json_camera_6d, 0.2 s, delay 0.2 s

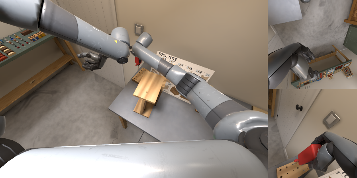R 37 -258 789, 1 52 85, -7 -85 52, 35, tips 8 20 122, 26 71 124, 6 72 124, -14 43 56. L -247 -138 497, -100 -5 3, 0 -52 -85, 40, tips 17 -19 124, 26 -75 125, 6 -75 124, -15 -76 121. Base. Head -2 58. Camera 782, 0 -53 -85
{"right": {"position": [0.037, -0.258, 0.789], "rotation": [-0.998, 0.064, -0.030, -0.070, -0.851, 0.521], "gripper": 0.035, "thumb": [0.008, 0.020, 0.122], "index": [0.026, 0.071, 0.124], "middle": [0.006, 0.072, 0.124], "ring": [-0.014, 0.043, 0.056]}, "left": {"position": [-0.247, -0.138, 0.497], "rotation": [-0.060, 0.851, -0.521, -0.004, -0.522, -0.853], "gripper": 0.040, "thumb": [0.017, -0.019, 0.124], "index": [0.026, -0.075, 0.125], "middle": [0.006, -0.075, 0.124], "ring": [-0.015, -0.076, 0.121]}, "base": [0.000, 0.000, 0.000], "head": [-0.043, 1.008]}

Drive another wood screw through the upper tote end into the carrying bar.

{"right": {"position": [0.037, -0.263, 0.781], "rotation": [-0.998, 0.064, -0.029, -0.069, -0.851, 0.520], "gripper": 0.020, "thumb": [0.017, 0.061, 0.107], "index": [0.024, 0.049, 0.117], "middle": [0.006, 0.050, 0.113], "ring": [-0.013, 0.043, 0.057]}, "left": {"position": [-0.247, -0.138, 0.496], "rotation": [-0.060, 0.851, -0.521, -0.004, -0.522, -0.853], "gripper": 0.040, "thumb": [0.017, -0.019, 0.124], "index": [0.026, -0.074, 0.125], "middle": [0.006, -0.075, 0.124], "ring": [-0.015, -0.076, 0.121]}, "base": [0.000, 0.000, 0.000], "head": [-0.043, 1.007]}
